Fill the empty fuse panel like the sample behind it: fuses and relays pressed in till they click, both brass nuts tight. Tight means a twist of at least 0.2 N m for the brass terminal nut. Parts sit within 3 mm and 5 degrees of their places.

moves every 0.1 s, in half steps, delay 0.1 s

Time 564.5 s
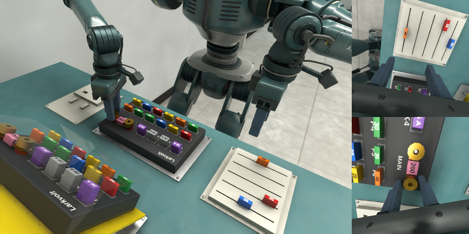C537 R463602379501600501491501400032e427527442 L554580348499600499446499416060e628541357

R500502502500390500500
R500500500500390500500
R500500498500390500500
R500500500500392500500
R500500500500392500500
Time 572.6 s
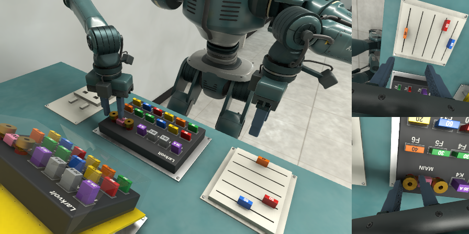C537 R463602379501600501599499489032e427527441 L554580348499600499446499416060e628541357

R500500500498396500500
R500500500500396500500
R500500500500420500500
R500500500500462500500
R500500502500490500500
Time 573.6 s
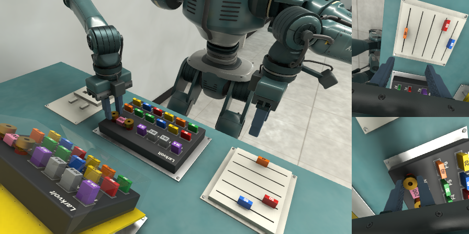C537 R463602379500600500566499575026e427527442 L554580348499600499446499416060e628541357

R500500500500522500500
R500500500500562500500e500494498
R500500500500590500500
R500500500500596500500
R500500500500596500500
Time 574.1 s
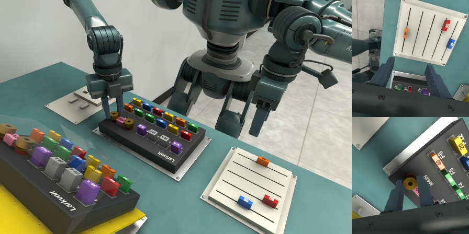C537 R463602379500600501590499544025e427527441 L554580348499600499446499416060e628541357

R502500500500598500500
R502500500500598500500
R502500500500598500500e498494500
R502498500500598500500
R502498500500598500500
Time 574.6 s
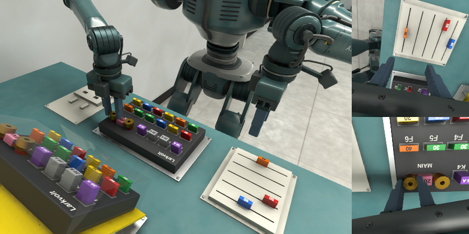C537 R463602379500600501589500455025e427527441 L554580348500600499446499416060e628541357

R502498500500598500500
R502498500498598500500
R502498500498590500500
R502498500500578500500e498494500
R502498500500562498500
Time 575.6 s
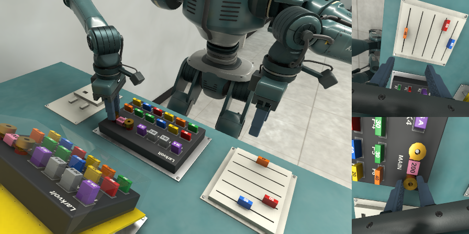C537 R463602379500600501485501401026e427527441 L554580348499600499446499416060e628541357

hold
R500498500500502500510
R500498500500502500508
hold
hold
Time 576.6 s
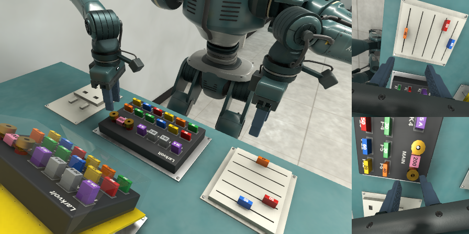C537 R463592382500600501483501401040e426523443 L554580348499600499446499416060e628541357

R485458589
R484472595
R485478593
R490484577e482488574
R492488555
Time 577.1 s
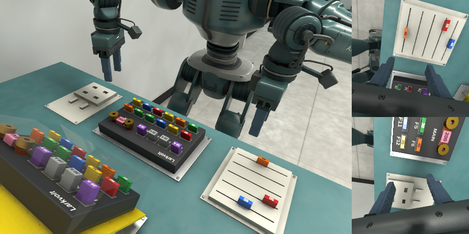C537 R459582405500600500483500401060e418518464 L554580349499600499446499416060e628541357

R496494532
R497498514
hold
hold
hold
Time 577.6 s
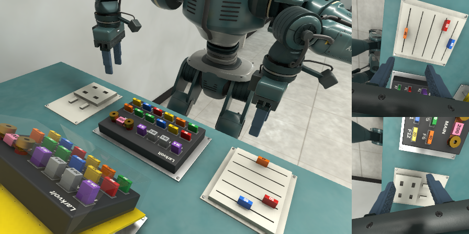C537 R458580411500600501483501401060e416517472 L554580348499600499446499416060e628541357

hold
hold
hold
hold
hold
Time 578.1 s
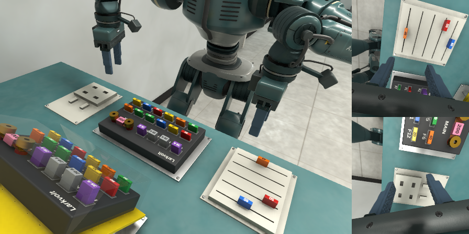C537 R458580411500600501483501401060e416517472 L554580348499600499446499416060e628541357

done
